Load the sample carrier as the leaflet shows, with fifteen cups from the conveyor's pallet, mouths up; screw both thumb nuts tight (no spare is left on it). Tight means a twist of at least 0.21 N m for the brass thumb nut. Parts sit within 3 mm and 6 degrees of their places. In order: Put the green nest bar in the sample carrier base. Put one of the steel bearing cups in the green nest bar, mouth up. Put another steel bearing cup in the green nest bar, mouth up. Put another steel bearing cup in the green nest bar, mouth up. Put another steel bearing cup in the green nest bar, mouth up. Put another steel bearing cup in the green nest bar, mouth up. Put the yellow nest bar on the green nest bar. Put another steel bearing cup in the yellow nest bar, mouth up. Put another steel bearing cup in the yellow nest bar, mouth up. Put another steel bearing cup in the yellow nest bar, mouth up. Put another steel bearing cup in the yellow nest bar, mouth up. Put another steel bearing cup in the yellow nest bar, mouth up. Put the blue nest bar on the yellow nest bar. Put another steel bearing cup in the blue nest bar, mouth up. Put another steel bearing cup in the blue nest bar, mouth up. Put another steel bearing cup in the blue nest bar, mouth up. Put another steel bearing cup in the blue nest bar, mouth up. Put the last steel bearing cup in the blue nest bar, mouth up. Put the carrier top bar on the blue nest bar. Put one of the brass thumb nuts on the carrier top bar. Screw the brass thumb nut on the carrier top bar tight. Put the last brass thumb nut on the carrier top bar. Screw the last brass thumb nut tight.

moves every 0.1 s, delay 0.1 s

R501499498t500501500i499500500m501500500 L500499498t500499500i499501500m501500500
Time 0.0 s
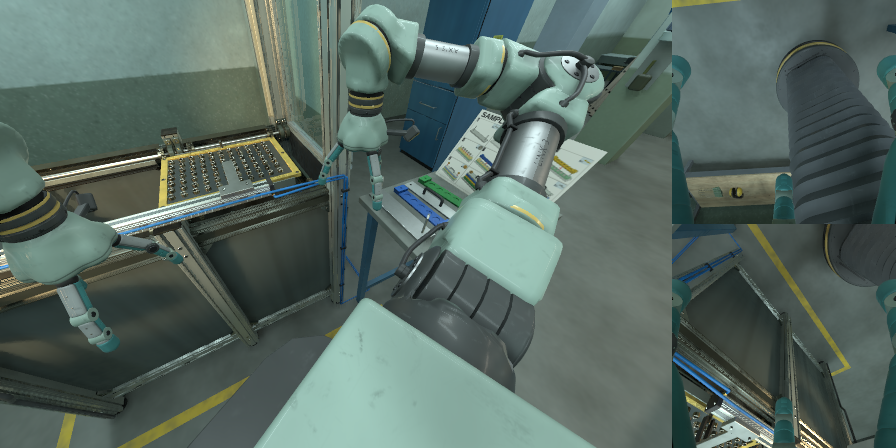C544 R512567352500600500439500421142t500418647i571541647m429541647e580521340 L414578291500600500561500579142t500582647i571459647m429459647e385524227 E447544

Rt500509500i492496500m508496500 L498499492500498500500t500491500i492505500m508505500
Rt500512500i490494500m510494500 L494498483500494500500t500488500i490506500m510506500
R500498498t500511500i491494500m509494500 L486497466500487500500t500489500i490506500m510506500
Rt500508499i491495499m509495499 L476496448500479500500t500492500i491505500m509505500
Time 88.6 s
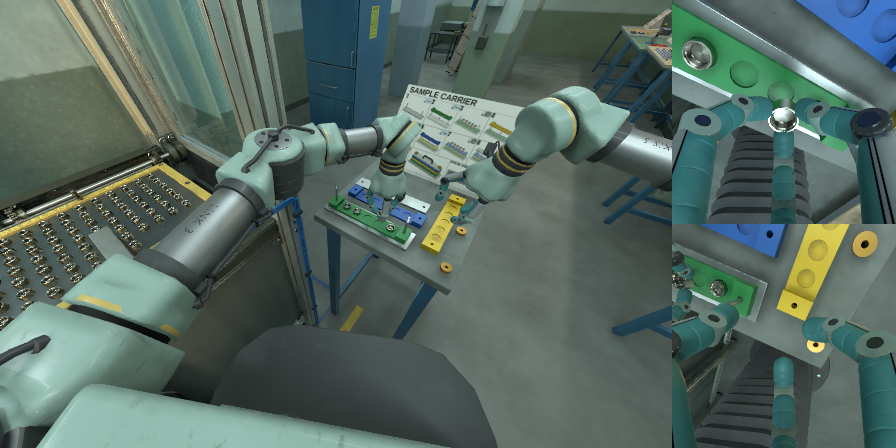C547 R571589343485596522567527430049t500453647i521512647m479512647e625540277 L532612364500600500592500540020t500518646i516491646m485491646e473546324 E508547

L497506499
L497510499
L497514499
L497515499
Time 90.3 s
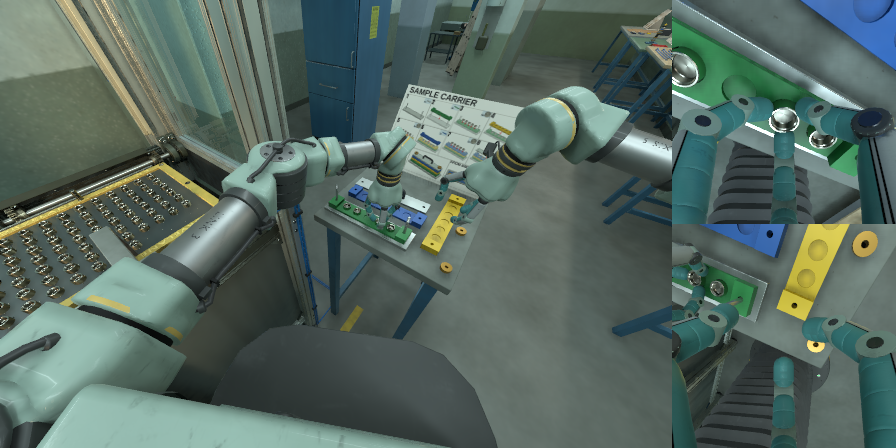C547 R571589343485596522567527430049t500453647i521512647m479512647e625540277 L532620364500600500592500540021t500519646i516491646m484491646e474551324 E508547

Lt500503500i504498500m497498500
Lt500503500
Lt500503500i503498501m497498501
Li503498501m497498501
L498492498t500502500
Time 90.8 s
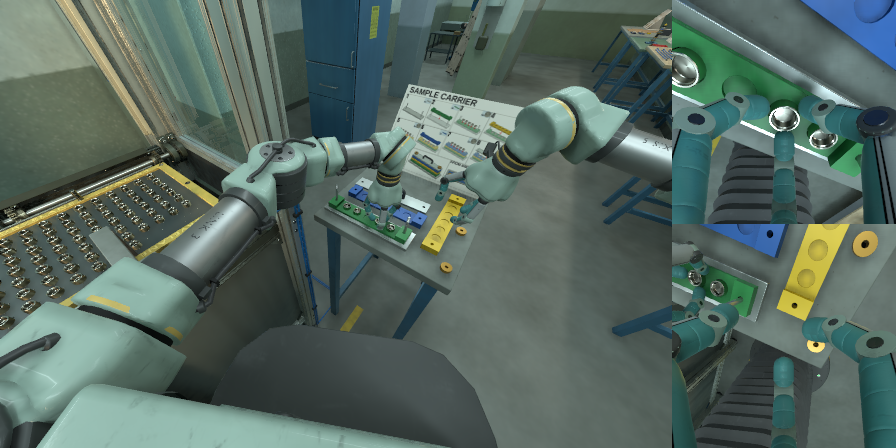C547 R571589343485596522567527430049t500453647i521512647m479512647e625540277 L532620364500600500592500540027t500523646i519489646m482490646e474551324 E508547

L498482498t500499500m497498501
L496462497500498500500t500499500
L494442494500496500500t500500501i499500500
L484437484500493500500i499500500
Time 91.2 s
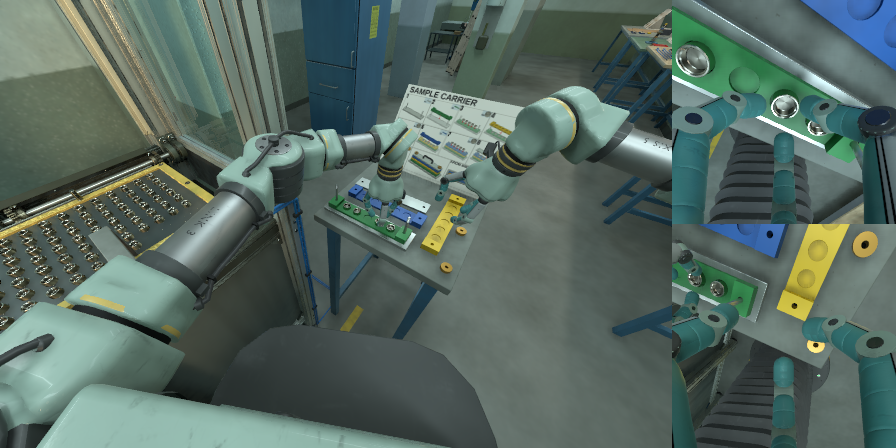C547 R571589343485596522567527430049t500453647i521512647m479512647e625540277 L531613364500600500591500541031t500523646i521488647m479488647e473548324 E508547

L472443472500491500500
L460455461500489500500e442473508
L449468452499487500500e433483507
L441478446499485500500e428491504
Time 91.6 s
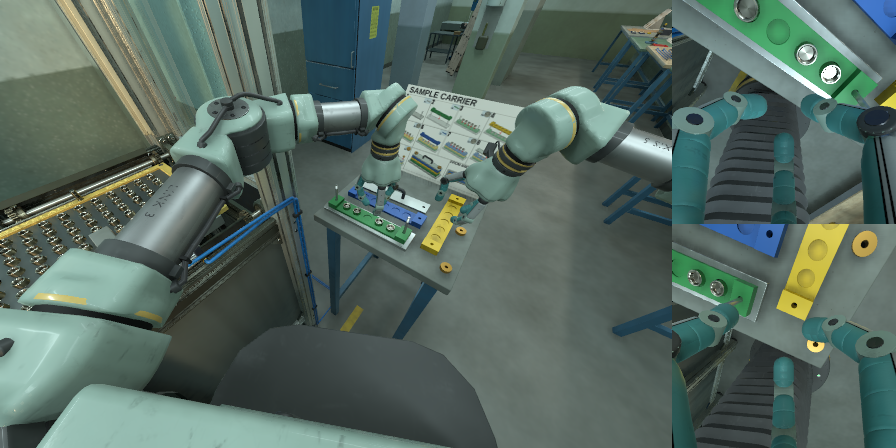C547 R571589343485596522567527430049t500453647i521512647m479512647e625540277 L523596356500600501587500549032t500524647i521488647m479488647e460536327 E508547

L434485443499484500500e425497500
L430487442499484500500
L425489444499484500500
L422490447499484500500
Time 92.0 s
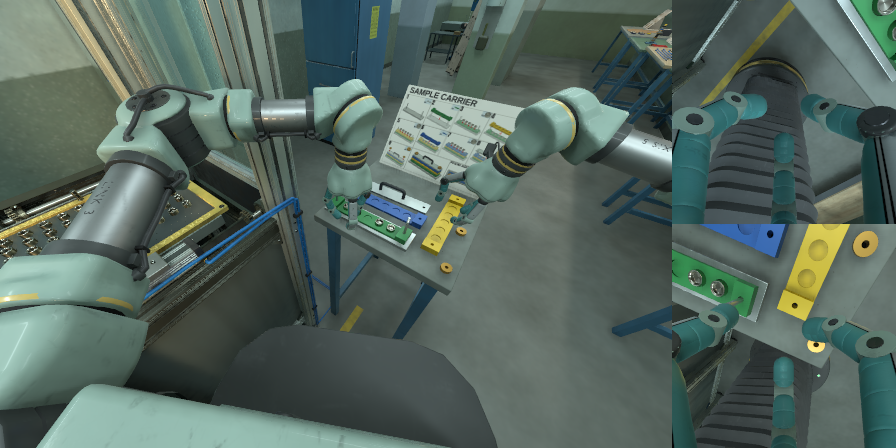C547 R571589343485596522567527430049t500453647i521512647m479512647e625540277 L503591338500600501577499564032t500524647i521488647m479488647e436533327 E508547

L420491450499484501500
L419492454499484501500
L416493463499484501500
L413495475499483500500
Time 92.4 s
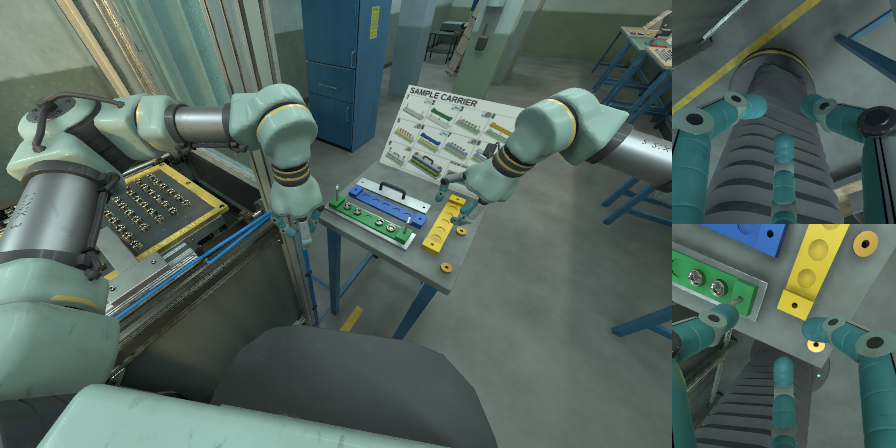C547 R571589343485596522567527430049t500453647i521512647m479512647e626540277 L478588323500600501565499576032t500524647i521488647m479488647e411533321 E508547

L413496495499483500500
L414498514499483500500
L417499530499483501500
L418500539499484501500
